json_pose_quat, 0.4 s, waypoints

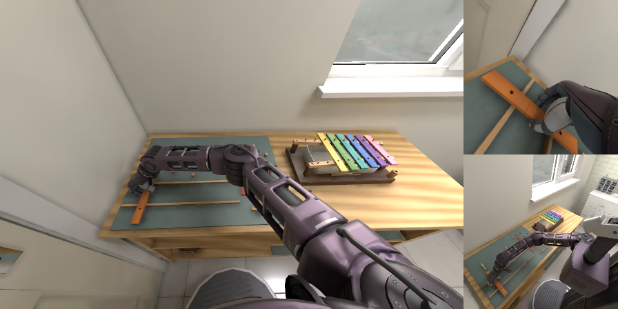R 481 232 31, 0 0 -100, 20 98 0, 23, tips 13 21 105, 20 58 106, 5 57 106, -9 34 56, -18 33 50. Base. Head -13 47. Camera 129 -18 553, 66 -15 -73, -22 -97 0
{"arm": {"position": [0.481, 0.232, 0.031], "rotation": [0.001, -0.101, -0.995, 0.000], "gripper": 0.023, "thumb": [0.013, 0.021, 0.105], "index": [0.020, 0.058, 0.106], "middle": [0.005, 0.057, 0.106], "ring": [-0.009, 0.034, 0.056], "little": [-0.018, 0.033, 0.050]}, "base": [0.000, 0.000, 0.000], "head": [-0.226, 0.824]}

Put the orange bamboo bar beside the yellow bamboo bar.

{"arm": {"position": [0.482, 0.231, 0.047], "gripper": 0.007, "thumb": [0.014, 0.038, 0.100], "index": [0.019, 0.051, 0.104], "middle": [0.005, 0.051, 0.103], "ring": [-0.009, 0.034, 0.053], "little": [-0.017, 0.033, 0.048]}, "head": [-0.225, 0.824]}
